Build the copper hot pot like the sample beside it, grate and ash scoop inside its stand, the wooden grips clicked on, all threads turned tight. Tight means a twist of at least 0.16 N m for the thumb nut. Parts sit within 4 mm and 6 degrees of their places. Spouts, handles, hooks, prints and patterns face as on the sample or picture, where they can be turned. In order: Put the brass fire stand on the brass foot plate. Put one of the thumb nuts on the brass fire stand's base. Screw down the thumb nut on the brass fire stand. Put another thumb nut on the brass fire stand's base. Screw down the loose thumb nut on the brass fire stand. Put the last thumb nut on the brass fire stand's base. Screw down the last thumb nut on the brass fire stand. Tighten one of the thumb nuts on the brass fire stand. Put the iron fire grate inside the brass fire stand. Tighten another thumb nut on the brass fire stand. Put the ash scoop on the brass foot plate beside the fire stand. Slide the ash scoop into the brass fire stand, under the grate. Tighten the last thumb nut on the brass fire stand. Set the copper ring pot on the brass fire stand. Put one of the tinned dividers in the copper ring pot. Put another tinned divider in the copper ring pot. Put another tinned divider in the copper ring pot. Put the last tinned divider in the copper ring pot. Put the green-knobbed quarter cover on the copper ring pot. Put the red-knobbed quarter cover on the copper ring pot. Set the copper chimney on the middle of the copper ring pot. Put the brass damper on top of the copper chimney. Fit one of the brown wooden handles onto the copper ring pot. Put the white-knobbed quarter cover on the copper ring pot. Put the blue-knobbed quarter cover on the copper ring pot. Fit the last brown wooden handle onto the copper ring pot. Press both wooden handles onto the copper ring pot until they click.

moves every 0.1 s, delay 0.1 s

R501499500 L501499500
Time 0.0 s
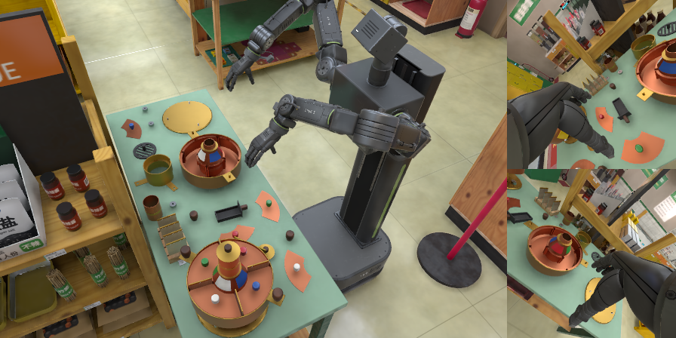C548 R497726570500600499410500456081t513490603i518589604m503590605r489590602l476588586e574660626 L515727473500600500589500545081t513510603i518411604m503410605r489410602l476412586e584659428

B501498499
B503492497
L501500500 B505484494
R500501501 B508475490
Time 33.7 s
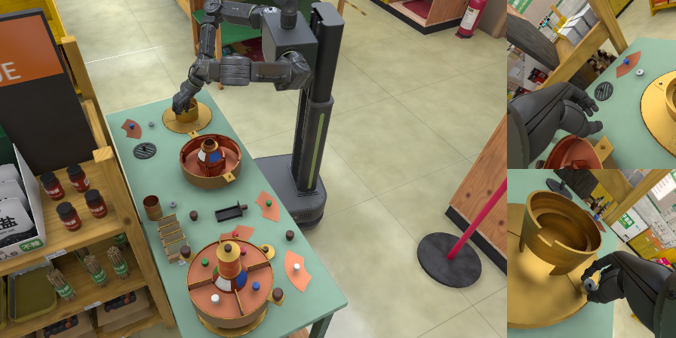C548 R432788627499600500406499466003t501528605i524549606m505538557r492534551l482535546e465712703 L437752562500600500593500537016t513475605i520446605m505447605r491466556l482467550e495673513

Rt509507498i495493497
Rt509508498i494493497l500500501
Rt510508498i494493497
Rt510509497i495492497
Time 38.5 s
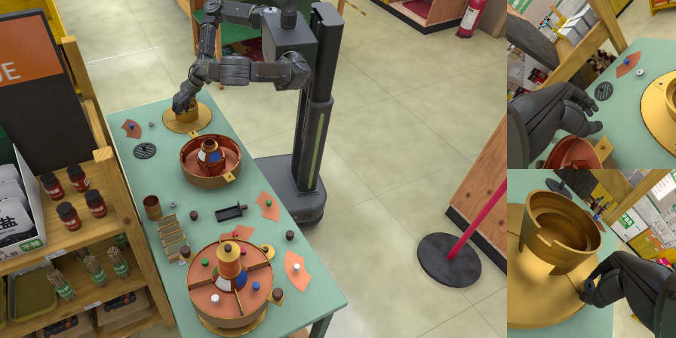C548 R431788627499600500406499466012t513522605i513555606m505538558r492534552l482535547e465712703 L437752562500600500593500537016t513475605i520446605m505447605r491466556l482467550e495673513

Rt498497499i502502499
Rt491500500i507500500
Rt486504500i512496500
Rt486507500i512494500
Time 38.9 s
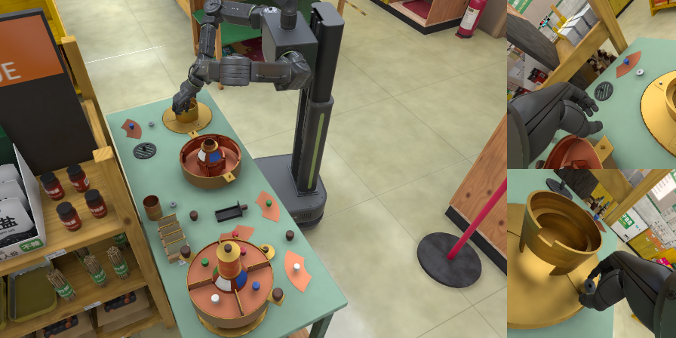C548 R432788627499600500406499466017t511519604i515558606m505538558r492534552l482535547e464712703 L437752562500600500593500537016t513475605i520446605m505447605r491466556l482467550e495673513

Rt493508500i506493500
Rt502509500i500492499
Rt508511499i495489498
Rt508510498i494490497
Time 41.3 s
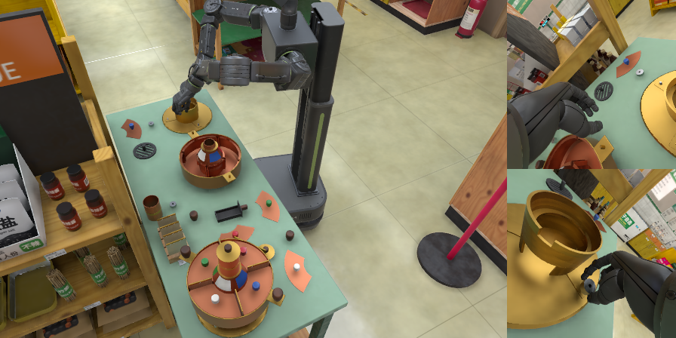C548 R432788627499600500406499466003t500528604i525549605m505538558r492534552l482535547e465712703 L437752562500600500593500537016t513475605i520446605m505447605r491466556l482467550e495673513

hold
Rt509506499i495494497
Rt510507498i495493497
Rt510507498i494493497
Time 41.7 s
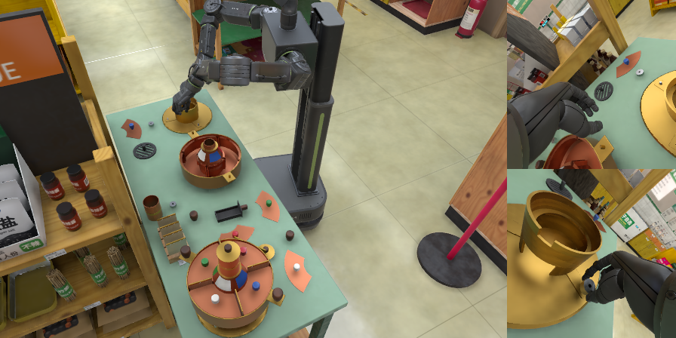C548 R432788627499600500406499466005t503526605i522551606m505538558r492534552l482535547e465712703 L437752562500600500593500537016t513475605i520446605m505447605r491466556l482467550e495673513

Rt510508497i494492497
Rt510509497
Rt509510497i496490497
Rt508511497i498490497
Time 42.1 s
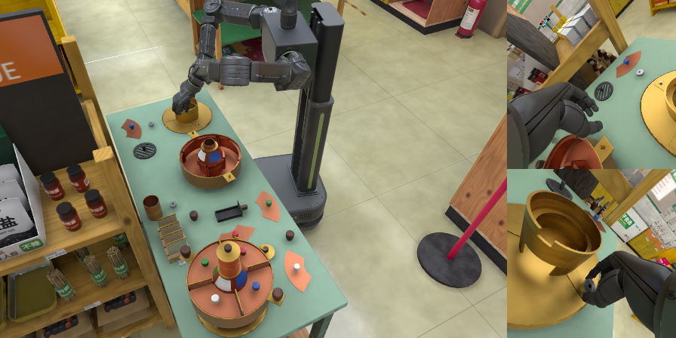C548 R431788627499600500406499466010t509523604i516554606m505538558r492534552l482535547e464712703 L437752562500600500593500537016t513475605i520446605m505447605r491466556l482467550e495673513

Rt504500500i498501500
Rt502496500i499504500
Ri500504500
Rt496497499i503502499
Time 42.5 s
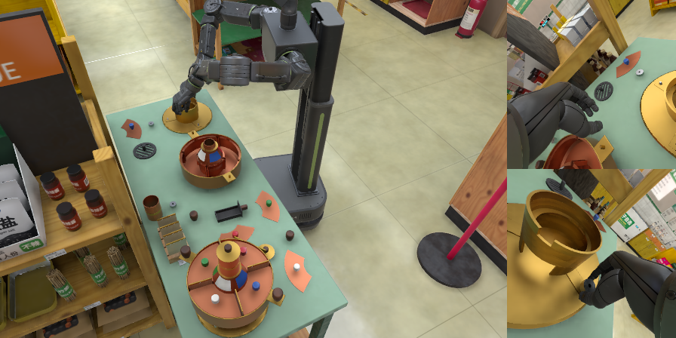C548 R432788627499600500406499466013t514521605i512557606m505538558r492534552l482535547e465712703 L437752562500600500593500537016t513475605i520446605m505447605r491466556l482467550e495673513

Rt490500500i509499500
Rt486504500i513496500
Rt487507500i512494500
Rt495508499i505493499
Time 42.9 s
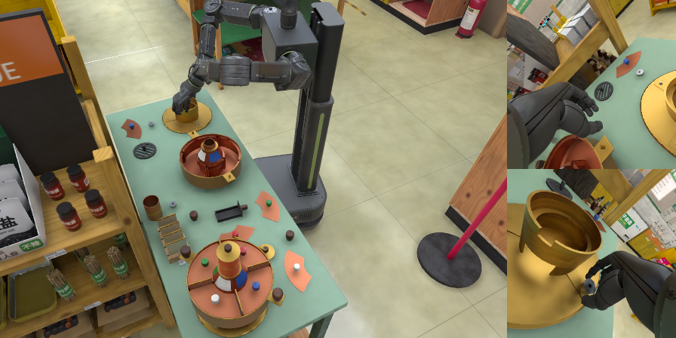C548 R432788627499600500406499466015t505520605i521557606m505538558r492534552l482535547e464712703 L437752562500600500593500537016t513475605i520446605m505447605r491466556l482467550e495673513

Rt503510499i498491498
Rt508511499i494489497
Rt509507500i494492498
hold
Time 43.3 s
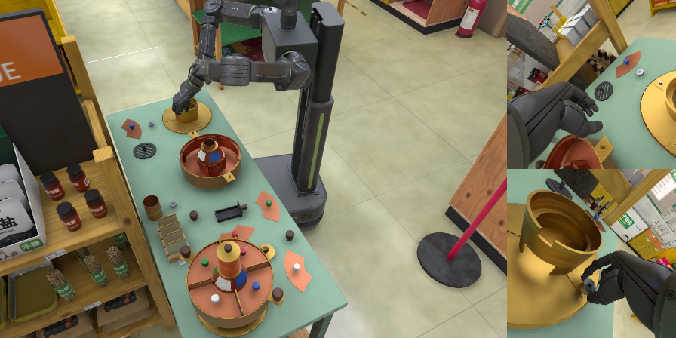C548 R432788627499600500406499466003t500528604i525549605m505538558r492534552l482535547e465712703 L437752562500600500593500537016t513475605i520446605m505447605r491466556l482467550e495673513

Rt509507499
Rt510507498i495493497
Rt510507498i494493497
Rt511508498i494492497
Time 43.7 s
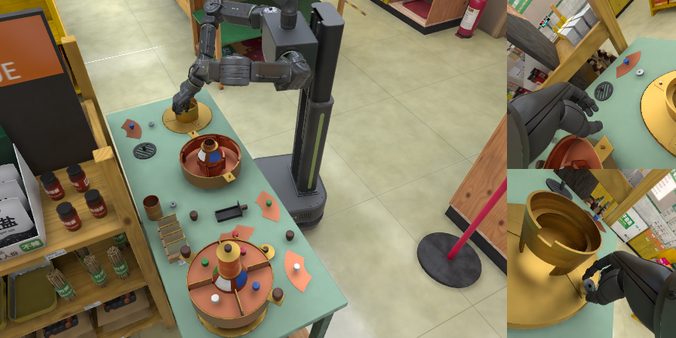C548 R432788627499600500406499466006t503526604i522551606m505538558r492534552l482535547e465712703 L437752562500600500593500537016t513475605i520446605m505447605r491466556l482467550e495673513

Rt511509497i495491497
R501500500t510510497i496490497
hold
Rt504501500i497500500
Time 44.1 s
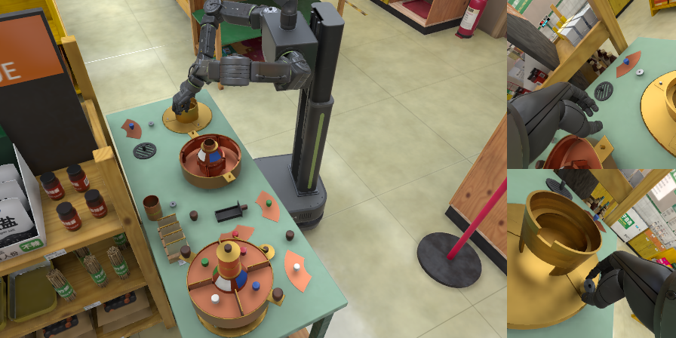C548 R431788627499600500406499466011t510522605i515555606m505538558r492534552l482535547e465712703 L437752562500600500593500537016t513475605i520446605m505447605r491466556l482467550e495673513

Rt502498500i498502500
Rt502497499i499504499
Rt499497499i501503499
Rt493499500i507501500
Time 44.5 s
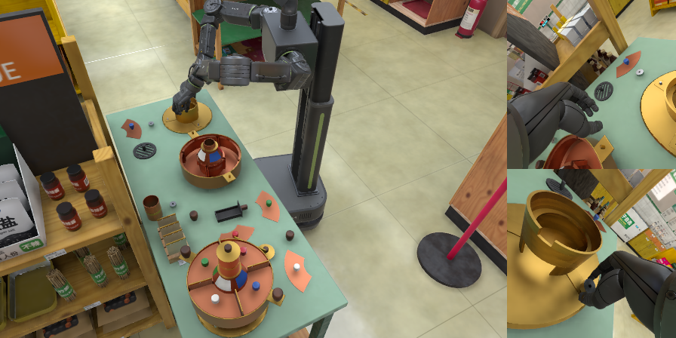C548 R432788627499600500406499466016t514520604i512558606m505538558r492534552l482535547e464712703 L437752562500600500593500537016t513475605i520446605m505447605r491466556l482467550e495673513

Rt487503500i512497500
Rt486507500i513493500
Rt491508500i507493500
Rt499509500i500492499
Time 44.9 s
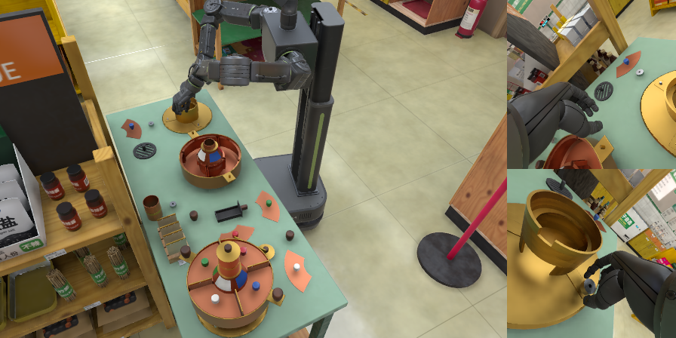C548 R432788627499600500406499466013t502522604i524556606m505538558r492534552l482535547e464712703 L437752562500600500593500537016t513475605i520446605m505447605r491466556l482467550e495673513

Rt506510499i495490498
Rt509510499i494489497
Rt510507500i496493498
Rt510506499i496493497
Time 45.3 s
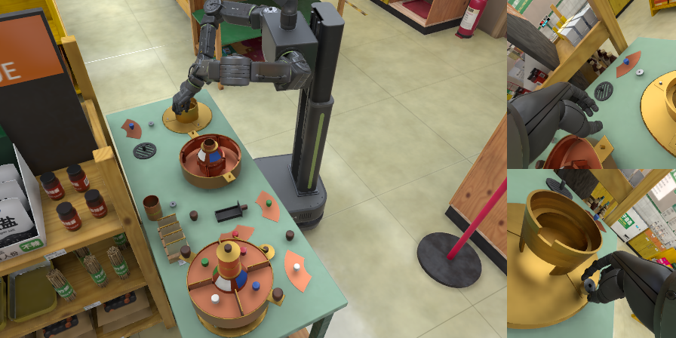C548 R432788627499600500406499466003t500528604i524549606m505538558r492534552l482535547e464712703 L437752562500600500593500537016t513475605i520446605m505447605r491466556l482467550e495673513

Rt510506499i495493497
Rt510507498i494493497
Rt510507498i493493497
Rt511508497i494492497
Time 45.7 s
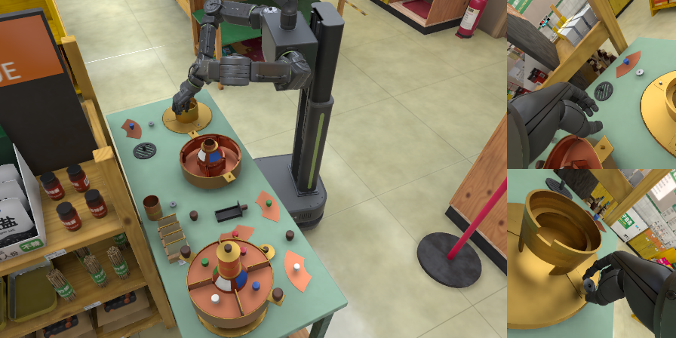C548 R431788627499600500406499466006t503526605i522551606m505538558r492534552l482535547e465712703 L437752562500600500593500537016t513475605i520446605m505447605r491466556l482467550e495673513

Rt510510497i495491497
Rt509511497
hold
Rt503499500i499502500
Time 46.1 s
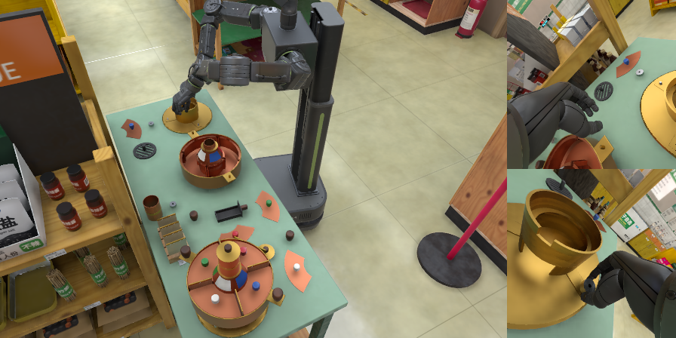C548 R431788627499600500406499466010t511523605i514554606m505538558r492534552l482535547e465712703 L437752562500600500593500537016t513475605i520446605m505447605r491466556l482467550e495673513

Rt502496500i499504500
Rt501496500i499504500
Rt496497500i504502500
Rt489501500i510499500
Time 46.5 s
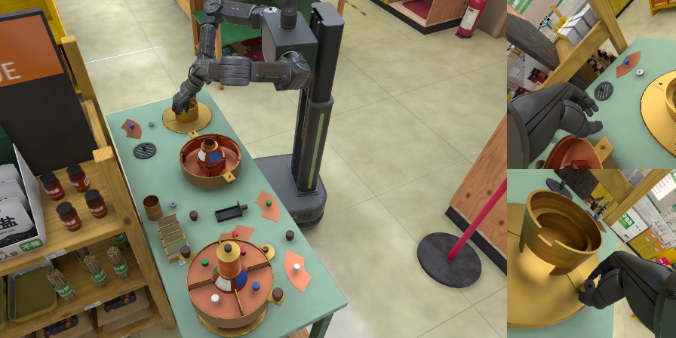C548 R432788627499600500406499466015t514520605i512558606m505538558r492534552l482535547e464712703 L437752562500600500593500537016t513475605i520446605m505447605r491466556l482467550e495673513

Rt485505500i513495500
Rt489508499i510493499
Rt497508499i504492499
Rt504510499i497491498
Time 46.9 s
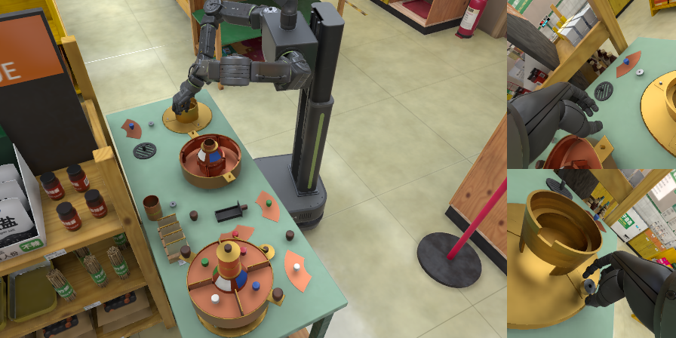C548 R432788627499600500406499466010t499523605i526554606m505538558r492534552l482535547e464712703 L437752562500600500593500537016t513475605i520446605m505447605r491466556l482467550e495673513

Rt508510499i494490498
Rt509507500
Ri495493498
Rt509506499i495494497
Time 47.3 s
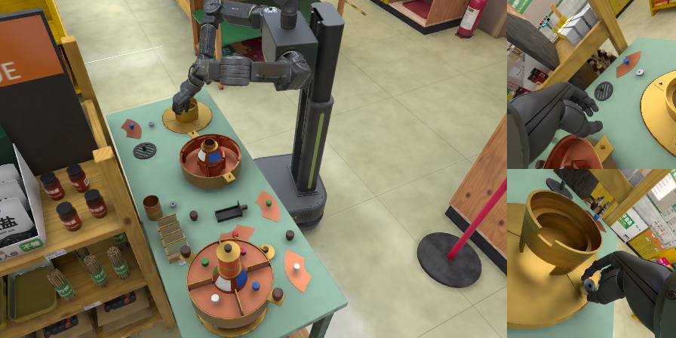C548 R432788627499600500406499466003t501527604i524549606m505538558r492534552l482535547e465712703 L437752562500600500593500537016t513475605i520446605m505447605r491466556l482467550e495673513

Rt510507498i495494497
Rt510507498i494493497
Rt510508497
Rt510509497i495492497
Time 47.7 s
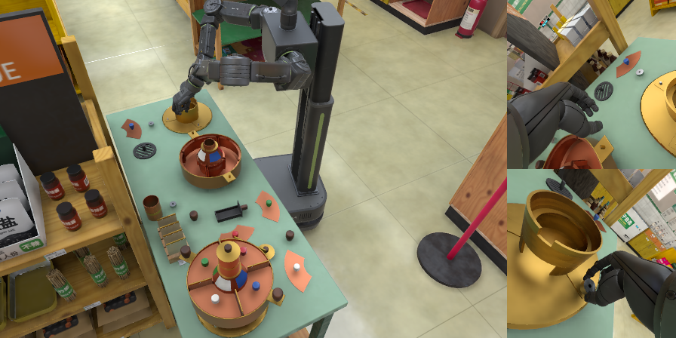C548 R432788627499600500406499466008t505525605i520552606m505538558r492534552l482535547e464712703 L437752562500600500593500537016t513475605i520446605m505447605r491466556l482467550e495673513

Rt509510497i496491497
Rt508511497
Rt504500500i498501500
Rt502497500i499503500
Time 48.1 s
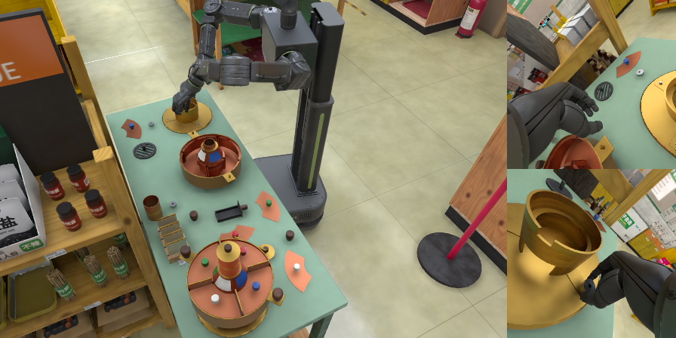C548 R431788627499600500406499466011t513523605i513555606m505538558r492534552l482535547e465712703 L437752562500600500593500537016t513475605i520446605m505447605r491466556l482467550e495673513

Rt501496500i499504500
Rt498497500i502503500
Rt491499500i508500500
Rt486504500i513496500
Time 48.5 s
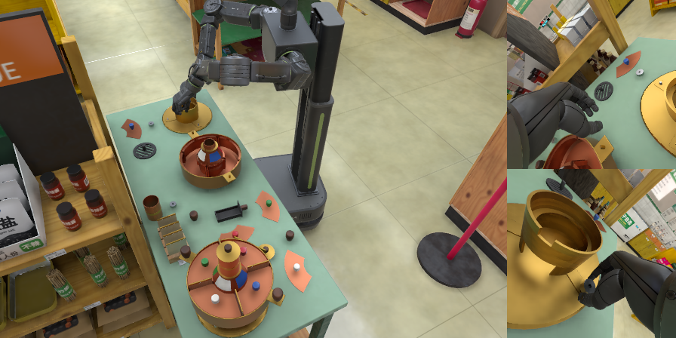C548 R432788627499600500406499466016t514519605i513558606m505538558r492534552l482535547e464712703 L437752562500600500593500537016t513475605i520446605m505447605r491466556l482467550e495673513

Rt486507500i512494500
Rt493508499i506493499
Rt502509499i499491498
Rt508511499i495489498
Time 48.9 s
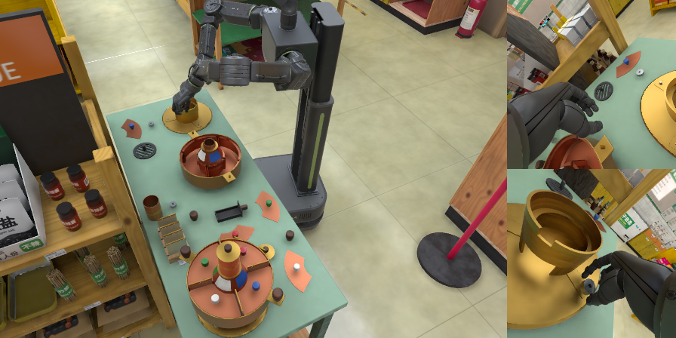C548 R432788627499600500406499466008t498525605i527553606m505538558r492534552l482535547e464712703 L437752562500600500593500537016t513475605i520446605m505447605r491466556l482467550e495673513

Rt508510499i494490498
Rt509506500i495493498
Rt509506499i495493497
Rt510506499i495493497
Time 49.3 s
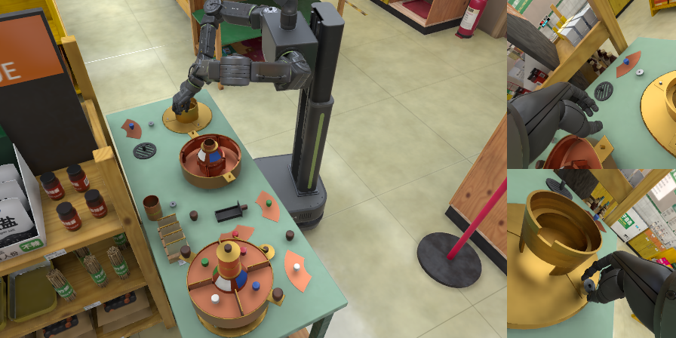C548 R432788627499600500406499466003t500528604i524549606m505538558r492534552l482535547e464712703 L437752562500600500593500537016t513475605i520446605m505447605r491466556l482467550e495673513

Rt510507498i494493497
Rt511508498i494493497
Rt511509497i494492496
Rt510510497i495491497
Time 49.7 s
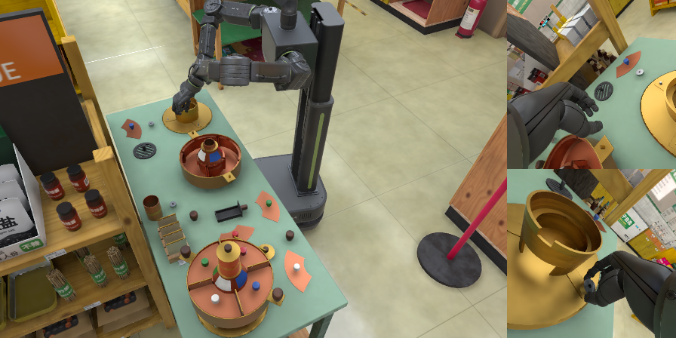C548 R431788627499600500406499466009t505524605i519553606m505538558r492534552l482535547e464712703 L437752562500600500593500537016t513475605i520446605m505447605r491466556l482467550e495673513

Rt509511497
hold
Rt503499500i499501500
Rt502496500i499504500
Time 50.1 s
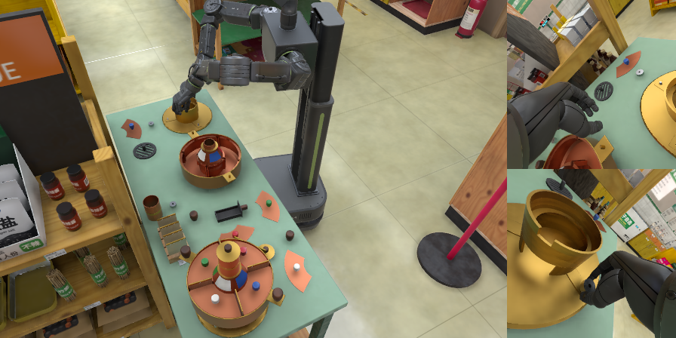C548 R432788627499600500406499466011t512523605i513555606m505538558r492534552l482535547e465712703 L437752562500600500593500537016t513475605i520446605m505447605r491466556l482467550e495673513

Rt500496499i500503499
Rt494498499i505501499
Rt488502500i511498500
Rt486506500i514495500
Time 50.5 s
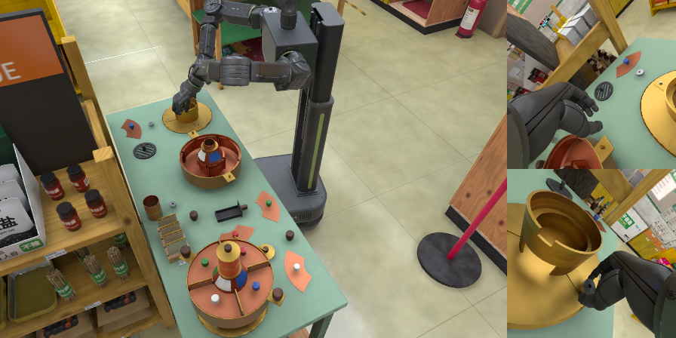C548 R432788627499600500406499466017t512519604i514558605m505538558r492534552l482535547e464712703 L437752562500600500593500537016t513475605i520446605m505447605r491466556l482467550e495673513

Rt490508500i509493500
Rt498509499i502492499
Rt505510499i496490498
Rt509510499i494489497
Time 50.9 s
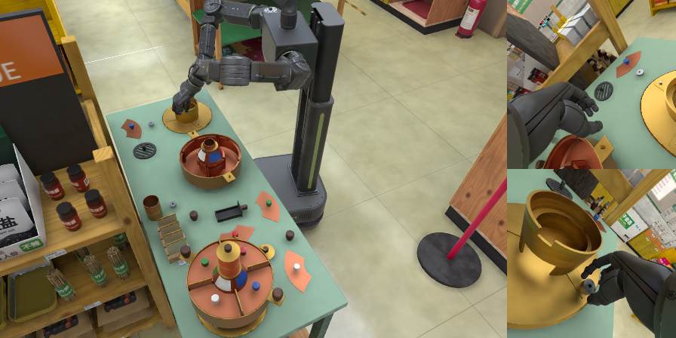C548 R432788627499600500406499466005t499527604i526550605m505538558r492534552l482535547e464712703 L437752562500600500593500537016t513475605i520446605m505447605r491466556l482467550e495673513

Rt510507500i495492498
Ri495493498
Rt509507499i494493498
Rt510508498i494493497
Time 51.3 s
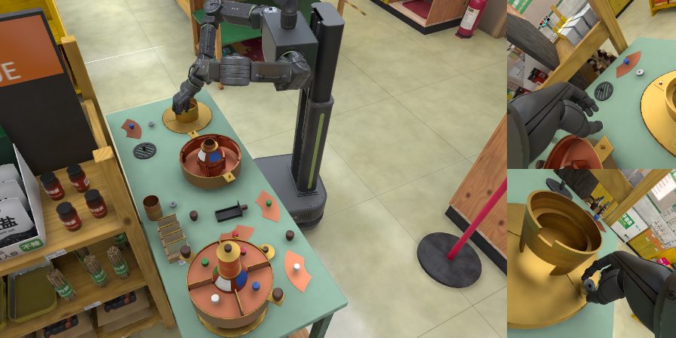C548 R432788627499600500406499466005t502526605i524550606m505538558r492534552l482535547e464712703 L437752562500600500593500537016t513475605i520446605m505447605r491466556l482467550e495673513

Rt510508497i494493496
Rt510509497i494492496
R501500500t510511497i495491497
Rt509511497
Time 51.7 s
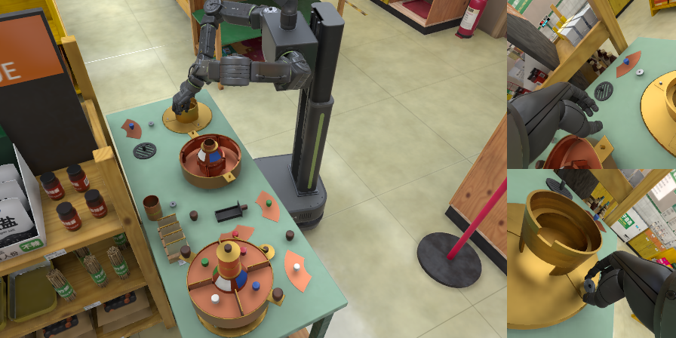C548 R431788627499600500406499466011t509523605i516554606m505538558r492534552l482535547e464712703 L437752562500600500593500537016t513475605i520446605m505447605r491466556l482467550e495673513

hold
Rt502500499i499501500
Rt501496500i499504500
Rt501496500
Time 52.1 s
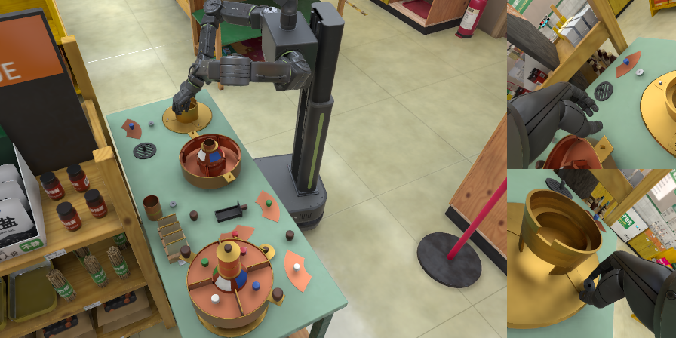C548 R431788627499600500406499466012t513522604i513555606m505538558r492534552l482535547e465712703 L437752562500600500593500537016t513475605i520446605m505447605r491466556l482467550e495673513

Rt497497500i503502500
Rt490500500i509499500
Rt486505500i513496500
Rt487507500i511494500
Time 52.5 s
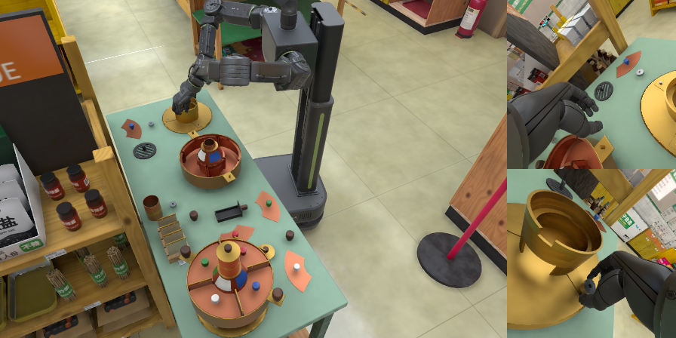C548 R432788627499600500406499466016t507519605i519558606m505538558r492534552l482535547e464712703 L437752562500600500593500537016t513475605i520446605m505447605r491466556l482467550e495673513

Rt495508499i505493499
Rt503510499i498491498
Rt508511499i494489497
Rt509507500
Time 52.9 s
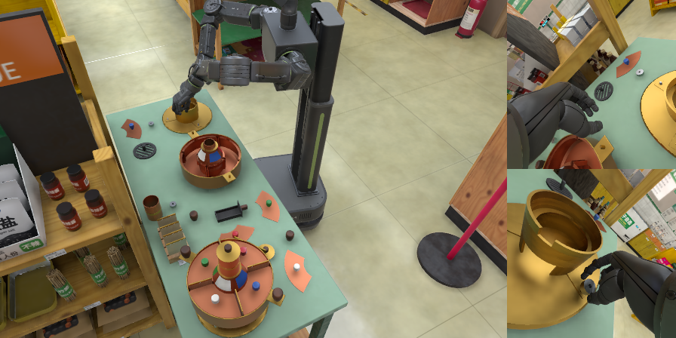C548 R432788627499600500406499466004t499527604i526550605m505538558r492534552l482535547e464712703 L437752562500600500593500537016t513475605i520446605m505447605r491466556l482467550e495673513

Ri495494498
Rt509506499
Rt510507498i495494497
Rt510507498i495493497
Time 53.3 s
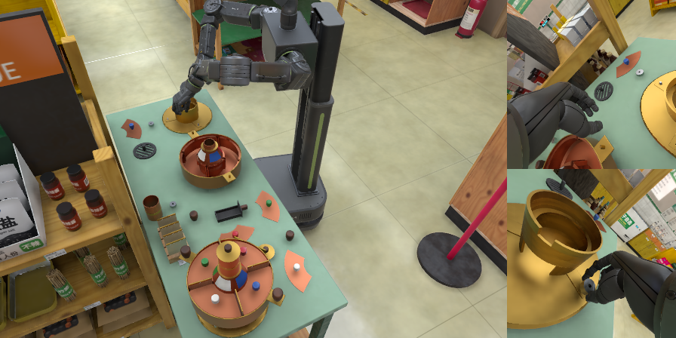C548 R432788627499600500406499466005t503526605i523550606m505538558r492534552l482535547e464712703 L437752562500600500593500537016t513475605i520446605m505447605r491466556l482467550e495673513

Rt510508497i494493497
Rt510509497i494492497
Rt509510497i495491497
Rt508511497
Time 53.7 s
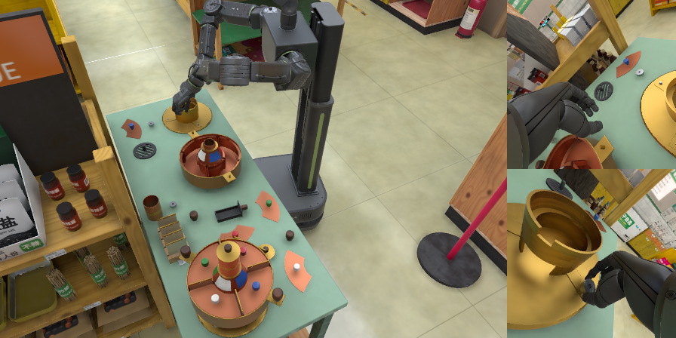C548 R431788627499600500406499466010t509523604i516553606m505538558r492534552l482535547e464712703 L437752562500600500593500537016t513475605i520446605m505447605r491466556l482467550e495673513

Rt503500500i498500500
Rt502498499i499503500
Rt501496500i499504500
Rt499497500i501503500
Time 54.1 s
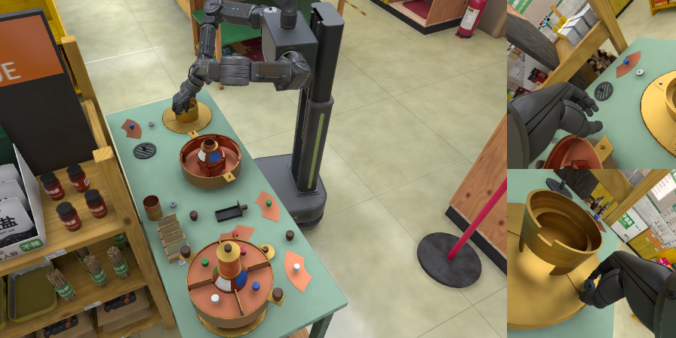C548 R432788627499600500406499466013t513521604i512556606m505538558r492534552l482535547e464712703 L437752562500600500593500537016t513475605i520446605m505447605r491466556l482467550e495673513

Rt493499500i507501500
Rt487503500i512497500
Rt486506500i513494500
Rt491507500i507493500
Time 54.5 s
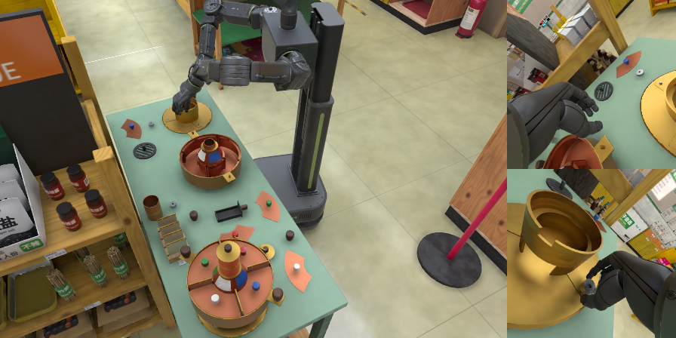C548 R432788627499600500406499466015t507520604i519558606m505538558r492534552l482535547e464712703 L437752562500600500593500537016t513475605i520446605m505447605r491466556l482467550e495673513

Rt500509500i501492499
Rt506511499i495490498
Rt509510499i494490497
Rt509506499i495493497
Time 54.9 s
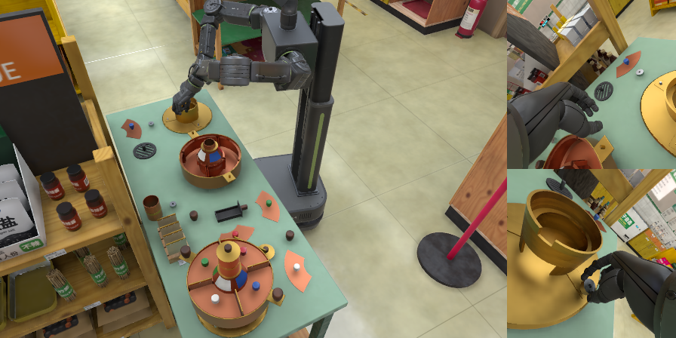C548 R432788627499600500406499466003t500528605i525549606m505538558r492534552l482535547e464712703 L437752562500600500593500537016t513475605i520446605m505447605r491466556l482467550e495673513

Rt509506499
Rt509506498i495493497
Rt510507498i495493497
Rt511508498i494493497
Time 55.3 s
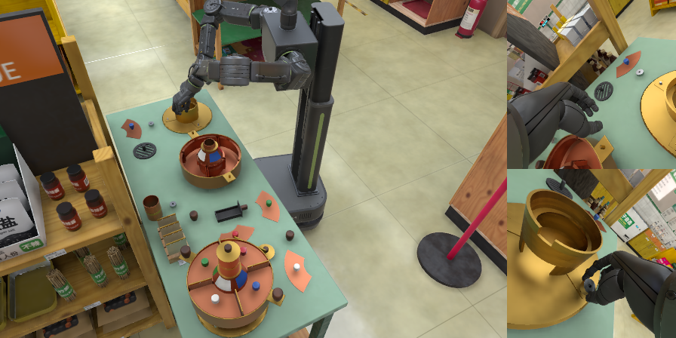C548 R431788627499600500406499466005t502526604i523550606m505538558r492534552l482535547e464712703 L437752562500600500593500537016t513475605i520446605m505447605r491466556l482467550e495673513

Rt511509498i494492497
Rt510510497i494491497
Rt509511497
hold
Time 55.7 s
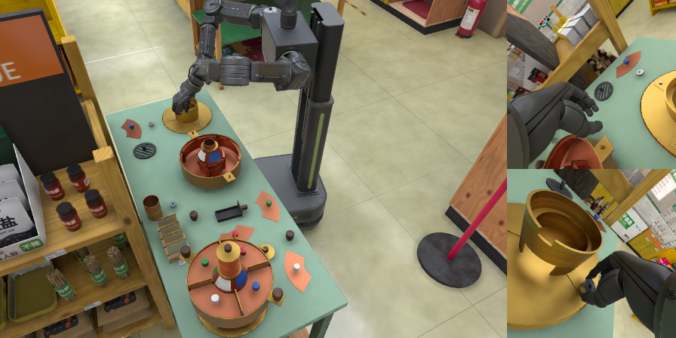C548 R431788627499600500406499466011t509523605i515554606m505538558r492534552l482535547e464712703 L437752562500600500593500537016t513475605i520446605m505447605r491466556l482467550e495673513

Rt503499499i500501500
Rt502496499i500504500
Rt501496500
Rt495498500i504502500
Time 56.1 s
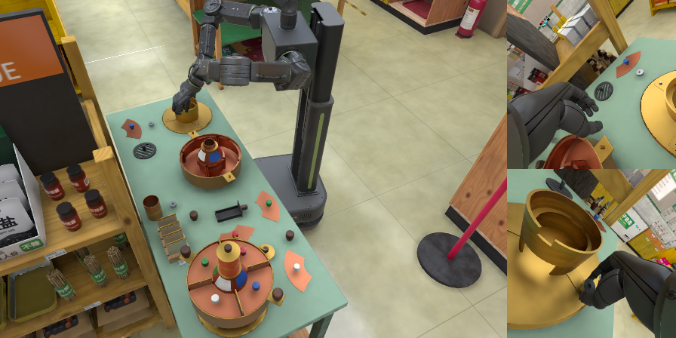C548 R432788627499600500406499466015t514520604i513557606m505538558r492534552l482535547e464712703 L437752562500600500593500537016t513475605i520446605m505447605r491466556l482467550e495673513

Rt489501500i510499500
Rt485506500i513495500
Rt489508500i510493500
Rt496508500i503492499
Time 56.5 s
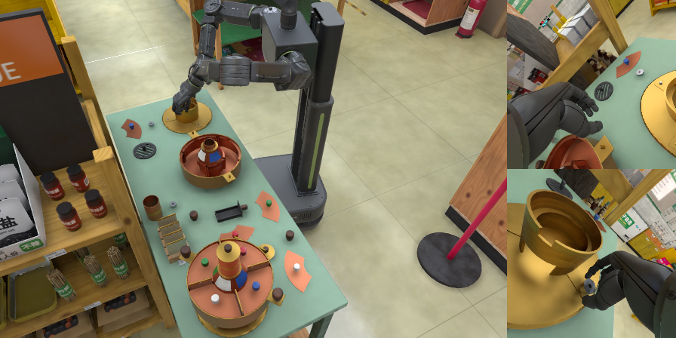C548 R432788627499600500406499466012t501522605i525555606m505538558r492534552l482535547e464712703 L437752562500600500593500537016t513475605i520446605m505447605r491466556l482467550e495673513

Rt505510499i497491498
Rt508511499i494489497
Rt510507500i495492498
Rt509507499
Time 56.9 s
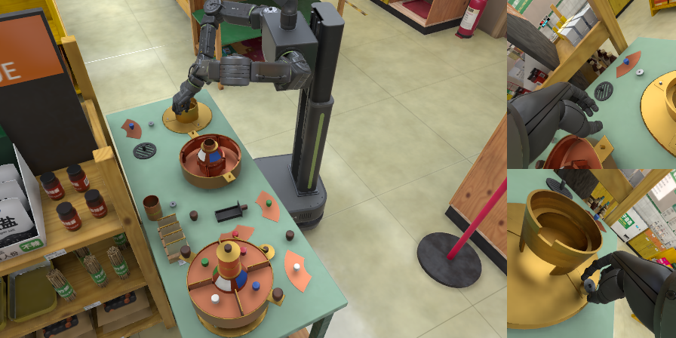C548 R432788627499600500406499466003t500527604i525549605m505538558r492534552l482535547e464712703 L437752562500600500593500537016t513475605i520446605m505447605r491466556l482467550e495673513

Rt510507499i495493497
Rt510507498i494493497
Rt510508498i493493497
Rt510509497
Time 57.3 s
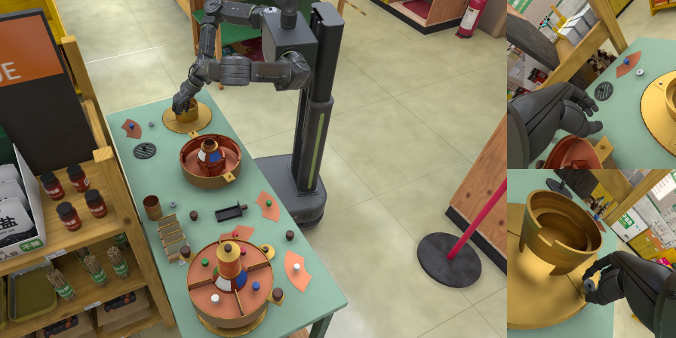C548 R432788627499600500406499466007t503525605i522551606m505538558r492534552l482535547e464712703 L437752562500600500593500537016t513475605i520446605m505447605r491466556l482467550e495673513

Rt510510497i495491497
Ri496490497
Rt507512497
Rt503501499i498500499
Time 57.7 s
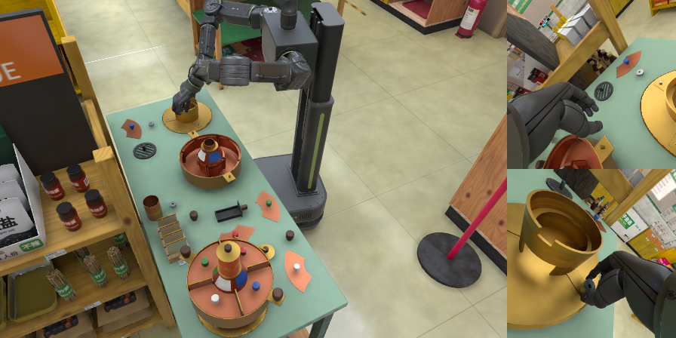C548 R431788627499600500406499466011t511522605i515554606m505538558r492534552l482535547e464712703 L437752562500600500593500537016t513475605i520446605m505447605r491466556l482467550e495673513

Rt502498499i499503499
Rt501496499i499504499
Rt498497500i502503500
Rt491500500i508500500
